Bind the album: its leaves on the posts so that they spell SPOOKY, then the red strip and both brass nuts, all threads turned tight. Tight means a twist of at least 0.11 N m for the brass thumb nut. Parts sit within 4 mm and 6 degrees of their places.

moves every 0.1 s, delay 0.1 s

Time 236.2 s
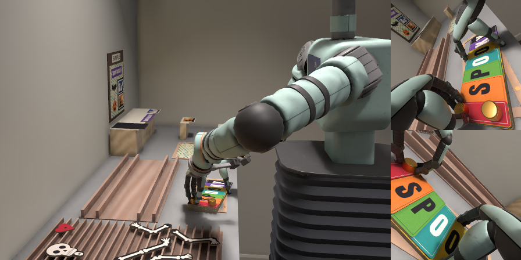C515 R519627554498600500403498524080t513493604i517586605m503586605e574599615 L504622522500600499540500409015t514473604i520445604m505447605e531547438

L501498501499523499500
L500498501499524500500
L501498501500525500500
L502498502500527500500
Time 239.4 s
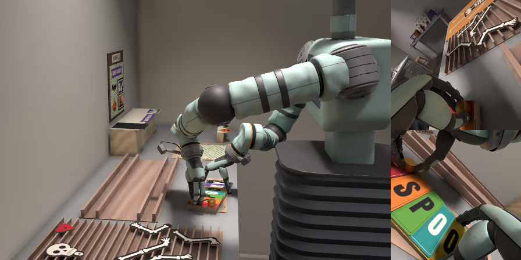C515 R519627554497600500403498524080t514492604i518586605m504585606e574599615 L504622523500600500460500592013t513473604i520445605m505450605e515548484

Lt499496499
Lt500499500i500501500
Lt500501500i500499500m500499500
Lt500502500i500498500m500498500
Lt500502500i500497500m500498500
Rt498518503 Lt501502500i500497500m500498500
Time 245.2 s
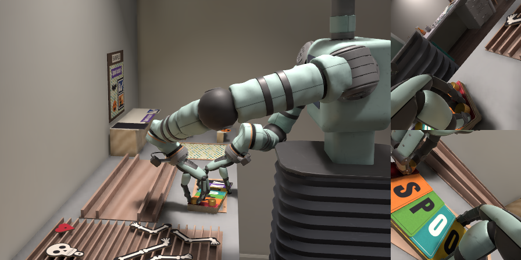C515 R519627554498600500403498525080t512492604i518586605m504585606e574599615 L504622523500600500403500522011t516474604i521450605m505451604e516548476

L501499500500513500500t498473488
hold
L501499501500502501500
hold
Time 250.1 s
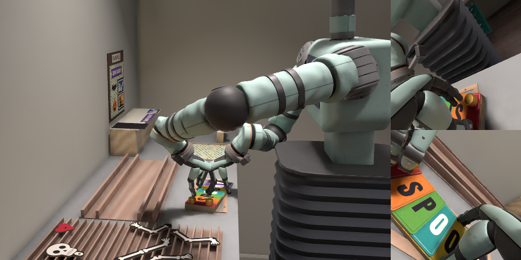C515 R519627554498600500403498525080t512493604i517587605m503586605e574599615 L508616521500600499418500443031t512483604i520439606m506439605e521543452

L505499498501457500500
L505499498500458500500
L505499498500457500500
L505499499500459500500
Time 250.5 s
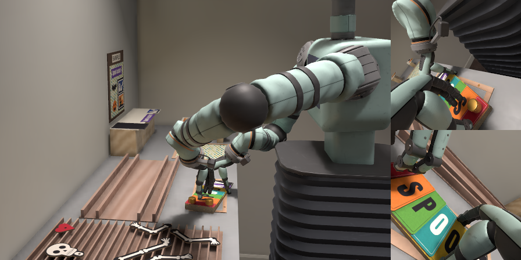C515 R519627554498600500403498525080t512493604i517587605m503586605e574599615 L510616521500600499463499407031t512483604i520439606m506439605e526540442

L506498500501463500500e506489489
Ri501484503 L507498500501464500500e516515483
L506498500501460500500
L504498498500458501500
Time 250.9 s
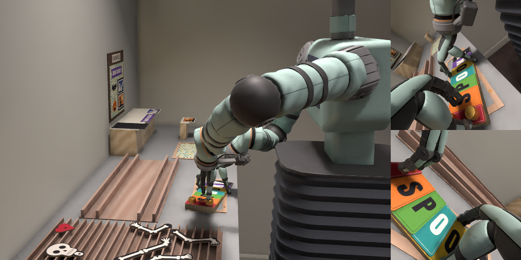C515 R519627554498600500403498525080t512493604i517587605m503586605e574599615 L512617520501600499521499402031t512483604i520439606m506439605e531538435

L502498498500459501500
L501498499500464501500
L501499500500473501500
L501500500500483501500
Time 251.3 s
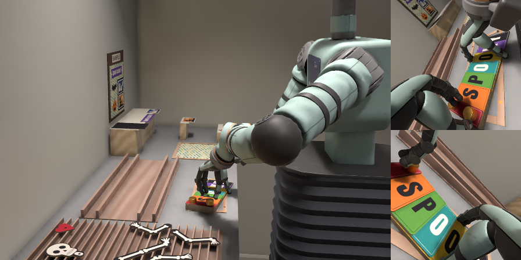C515 R519627554498600500403498525080t512493604i518587605m503586605e574599615 L514616519501600501576500435031t512483604i520439606m506439605e540556432

hold
L501499500
hold
Rt499517503i501486503
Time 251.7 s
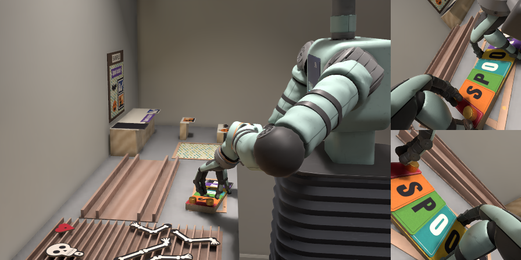C515 R519627554498600500403498525080t512493604i518586605m503586605e574599615 L514616519500600501582500443031t512483604i520439606m506439605e541558433

L501501501
L501506501499500500500
L502509501
L502510501
L501508501
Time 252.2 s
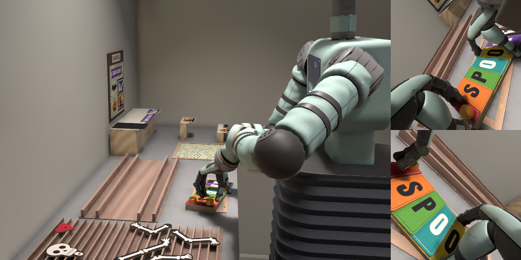C515 R519627554498600500403498525080t513493604i518587605m503586605e574599615 L514619519500600500582500443031t512483604i520439606m506439605e541560433

hold
hold
hold
Lt500495500i500505500m500505500
Li500506500
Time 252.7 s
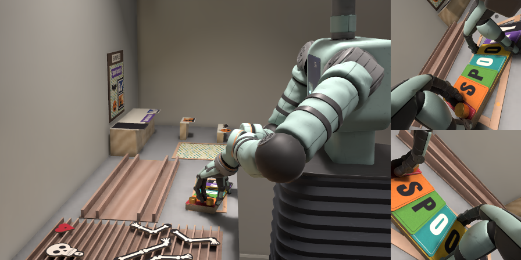C515 R519627554498600500403498525080t513493604i518587605m503586605e574599615 L514621519500600500582500443031t512483604i520439606m506439605e542562434

Lt500495500i500506500m500505500
L500498500500501500500t500496500i500505500m500505500
L500498500500507500500t500496500m500504500
L500498500500514500500t500496500
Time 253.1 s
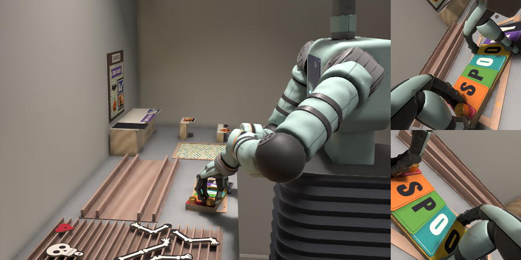C515 R519627554498600500403498525080t513493604i518587605m503586605e574599615 L514621519500600500582500442019t512477604i520446606m506445605e542561433

L500498501500522500500t501498499i499503499m500501499
L500498501500528500500t500498499m500501499e487471498
L500498500500528500500t500495499i499505499m500503499
L500499500500525500500i500504499
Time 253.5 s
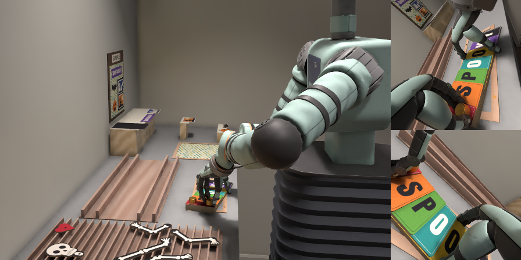C515 R519627554498600500403498525080t513493604i518587605m503586605e574599615 L514621519500600500559500420016t513476604i520447605m506447605e539553432

L500499501500523500500
L501498501500522499500
L502498501500523499500
L502499501500524500500
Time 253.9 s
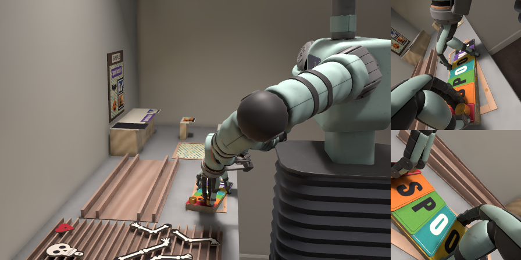C515 R519627554498600500403498525080t513493604i518587605m503586605e574599615 L514621519500600500522500403015t513476604i520448605m506448605e529537437

L500499500499524501500e482476522
L499498501499525501500
L501498501500528500500
L502498501500531499500
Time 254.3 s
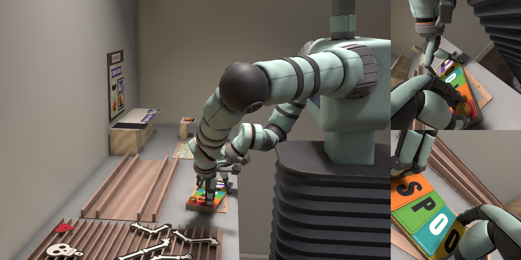C515 R519627554498600500403498525080t513493604i518587605m504586605e574599615 L514621519499600499490499400014t513475604i521447606m506448605e525532442

Rt499516503i499485503 L502498501500536500500
L502499501500541500500
L501499501500546500500e486510529
L501499501500550500500
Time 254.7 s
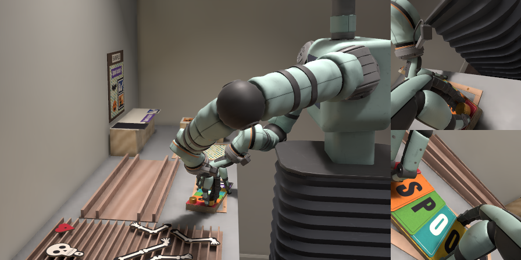C515 R519627554498600500403498525080t513493604i517587605m504586605e574599615 L514621519500600500440500420014t513475604i521447606m506448605e524540446

L501499501499553500500
L500499500499553500500e486501542
L500499500499553501500
L501499501499552501500
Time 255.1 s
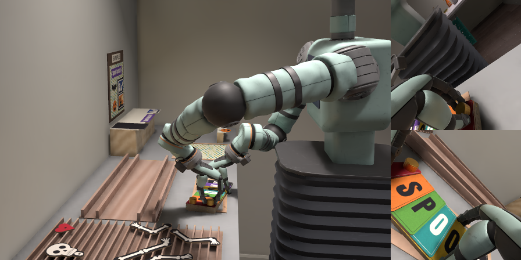C515 R519627554498600500403498525080t513493604i517587605m504586605e574599615 L514621520501600500401501487014t513475604i521447606m506448605e517542463

L501500500499552501500
L501500500500551501500e496497529
L501499500500546501500
L501499500499539501500
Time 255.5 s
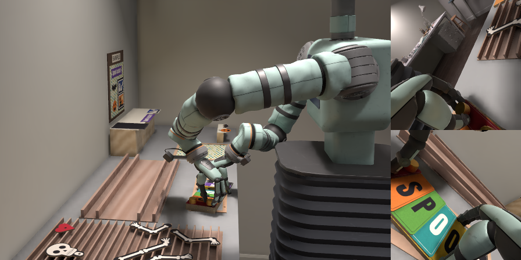C515 R519627554498600500403498525080t513493604i517587605m504586605e574599615 L514621520501600500421500561014t513475604i521447606m506448605e514542477

L501500500499530501500
L501499500500521501500
L501499500500511501500
hold
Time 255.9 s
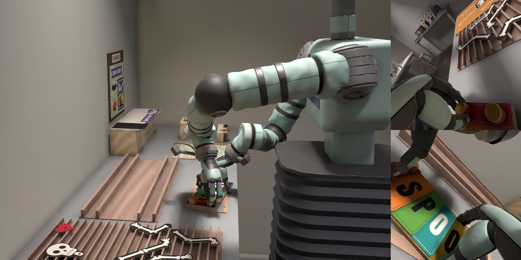C515 R519627554498600500403498525080t513493604i517587605m504586605e574599615 L514621520501600500458501591014t513475604i521447606m506448605e514541481

hold
Lt500498499i499503499m500501500
L500499500501500500500t500499500i500501500m500501500
Lt500501500i500499500m500499500
L501499501501499501500t500502500i500498500m500498500
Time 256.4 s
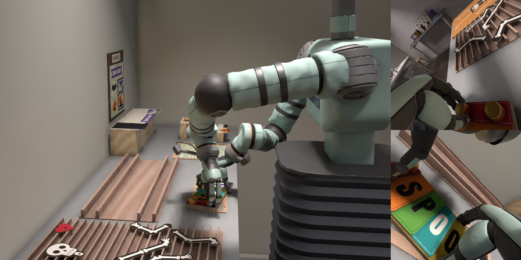C515 R519627554498600500403498525080t513493604i517587605m504586605e574599615 L514621520500600500461500592015t513475604i520447606m506448605e514541481

L501499501500493501500t500502500i500498500m500497500
L500499500500485500500t500503500i500497500m500497500
L500499500500475499500t500506500i500493500m500493500
L500499500500466500500i500494500
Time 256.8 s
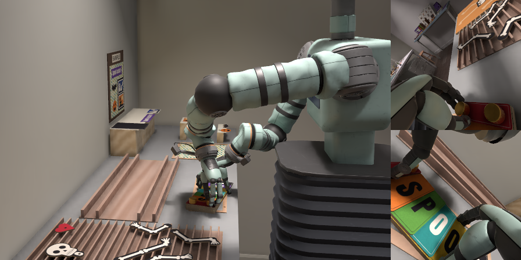C515 R519627554498600500403498525080t513493604i517587605m504586605e574599615 L514621520499600500450499587020t512477604i521444606m506445605e514541480

L500498500500457500500
L500498500501451499500
L500499499501449500500i499500500
Rt498516503i501485503m499496501 L500499499500448500500
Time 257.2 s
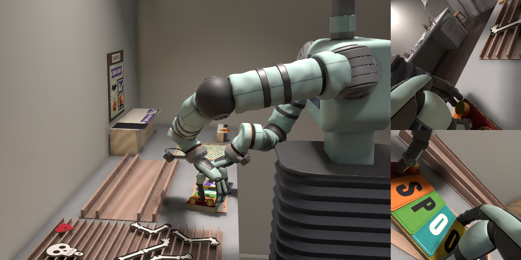C515 R519627554498600500403498525080t513493604i517587605m504586605e574599615 L514621520500600500408500540031t512482604i521438606m506439605e515542473

L501498499500448499500e509500464
L501498499501448499500
L501498500501448500500
L502498500501449500500e516494463
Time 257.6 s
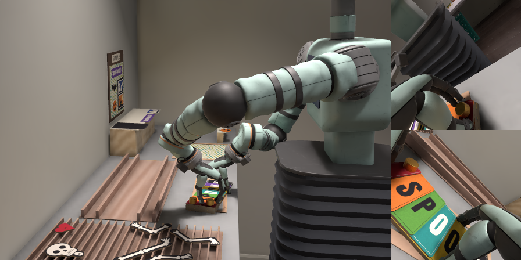C515 R519627554498600500403498525080t513493604i518586605m503586605e574599615 L514621520500600500408500462031t512482604i520439606m506439605e519542457

L503498500501452500500
L503498501501457500500
L502499501501465500500
L501499500500471500500e502485493
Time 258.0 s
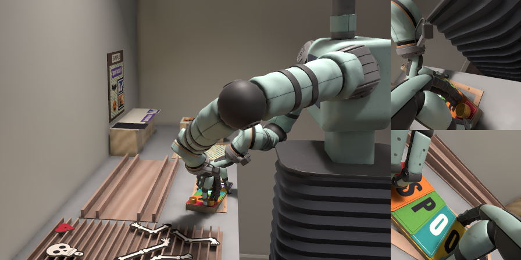C515 R519627554498600500403498525080t513493604i518586605m503586606e574599615 L514621520500600500457500410031t512482604i520439606m506439605e525539443

L501499500500474500500
L501498500500475500500
L502498500501475499500e505500492
L502498501501475499500
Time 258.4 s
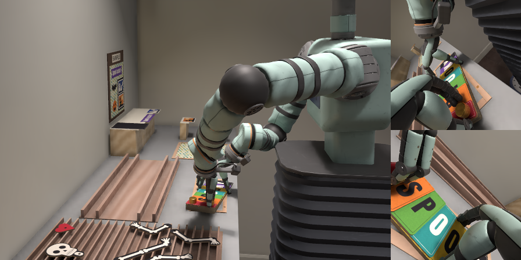C515 R519627554498600500403498525080t513493604i518586605m503586606e574599615 L514621519499600499498499400031t512482604i520439606m506439605e525530442

L500499500500475500500
L499499499500475501500
L499499500500476501500
L500498501500476500500
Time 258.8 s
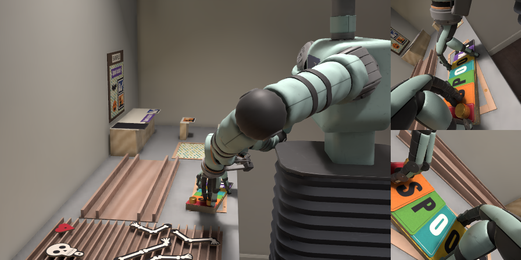C515 R519627554498600500403498525080t513493604i518586605m503586606e574599615 L514621519500600500540500408031t512482604i520439606m506439605e535546433

L501499501500474500500
L502499501500471501500
L502499501501474501500
L501499501501480500500
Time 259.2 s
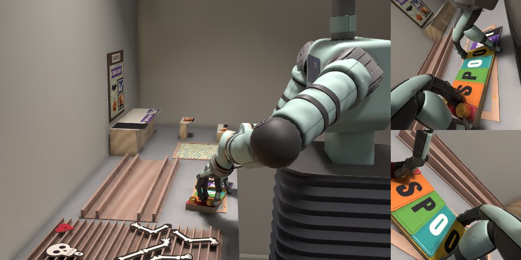C515 R519627554498600500403498525080t513493604i518586605m503586606e574599615 L514621519500600500569500428031t512482604i520439606m506439605e540556432

L501500501500488500500
hold
Ri500485503m501497500 L502499501500499500500
hold
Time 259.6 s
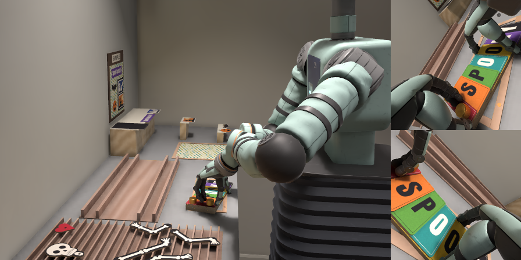C515 R519627554498600500403498525080t513493604i518586605m503586606e574599615 L514621519500600501582501443031t512482604i520439606m506439605e542561433

Lt500499500i500502500m500501500
L501499500499500500500t500495500i500506500m500505500
L502499500i500507500
L502499501499500500500t500495500i500507499m500505500
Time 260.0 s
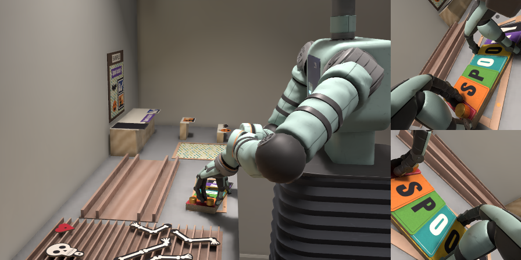C515 R519627554498600500403498525080t513493604i518586605m503586605e574599615 L514621519500600500582500443028t512481604i520441606m506441605e542562433

Lt500496500m500505500
L501499500500505500500t500496500i500501500
L500498500500513500500t500499500i500501500m500501500
L500498500500521500500t500498499i500502499m500501499
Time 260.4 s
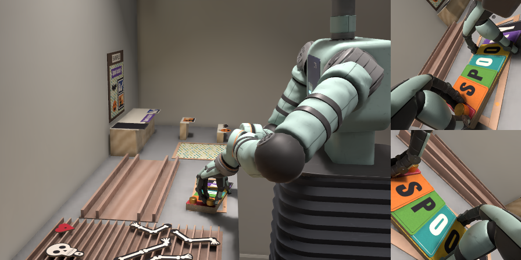C515 R519627554498600500403498525080t513493604i518586605m503586605e574599615 L515621519500600500579500438017t513475605i520446605m506446606e541559433

L500498500500527500500i500503499e489472497
L500498500500528500500t500495499i500504499m500503499
L500498501500526500500t500495499
L500498501500524500500
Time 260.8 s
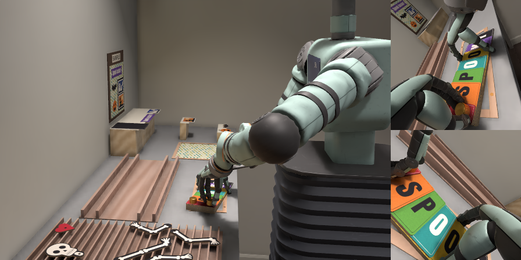C515 R519627554498600500403498525080t513493604i518586605m503586605e574599615 L514621519500600499553500415016t513475604i520447605m506447605e538550432

L500499501500522499500
L501499501500522499500
L502498501500523499500
L501499501499524500500e478468526
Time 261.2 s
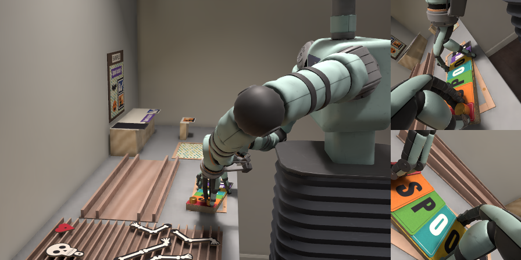C515 R519627554498600500403498525080t513493604i518586605m503586605e574599615 L514621519500600500521500402015t513475604i520448605m506447605e530538436

L499499501499524501500t500497499i499502500m500501500
L500498501499526501500t500496499
L502498501500529500500i499504499
L502498501500534499500t500495499m500502499
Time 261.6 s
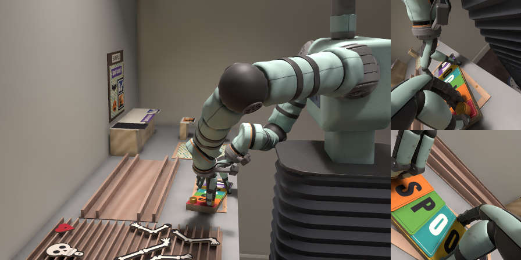C515 R519627554498600500403498525080t513493604i518586605m503586605e574599615 L514621519499600499484499401015t513475604i520447606m506448605e525532443

L502499501500540499500
L502499501500545500500e488512525
Rt500516503i499486503 L501499501500550500500
L501499501500552500500
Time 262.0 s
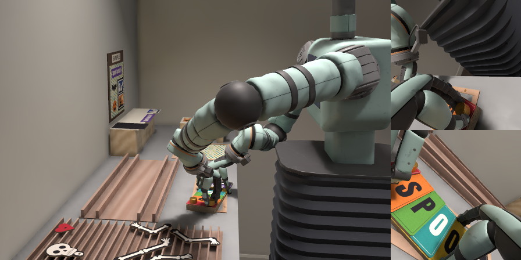C515 R519627554498600500403498525080t512492604i518586605m503586605e574599615 L514621519500600500431500428014t513475604i520447605m506448605e522540449

L501499501499553500500e485502542
L501499500499553501500
L501499500499553501500
L501500500499552501500e493497537
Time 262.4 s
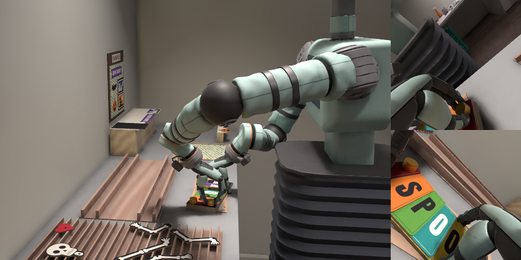C515 R519627554498600500403498525080t513493604i517586605m503586605e574599615 L514621520500600501400500510014t513475604i520447605m506448605e515542469

L501500501499552501500
L501499500499548501500
L501499500500542501500
L501500500500533501500
